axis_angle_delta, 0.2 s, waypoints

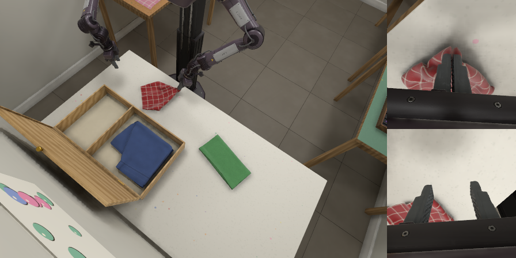R 421 -165 151, -10 14 -99, -81 -58 0, 49. L 264 199 56, 28 -25 -93, 67 75 0, 2. Base. Camera 937 681 1208, -39 -19 -90, -59 80 9

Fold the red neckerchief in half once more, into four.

right position: 0.0 0.0 0.0; rotation: 0.43 -0.58 -0.69 0.1
left position: 0.0 -0.2 -0.1; rotation: -0.47 -0.47 0.75 0.1; gripper: 0.0
base: 0.0 0.0 0.0
